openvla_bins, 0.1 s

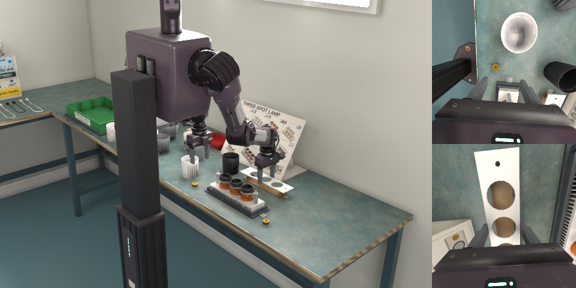R 224 155 2099, 0 92 40, -76 26 -60, 67. L -72 64 2088, 0 92 39, 76 -26 60, 71. Base. Camera 1018, 0 -92 -40

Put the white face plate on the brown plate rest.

128 131 130 128 128 128 133 128 128 128 128 128 128 164 128 128 128
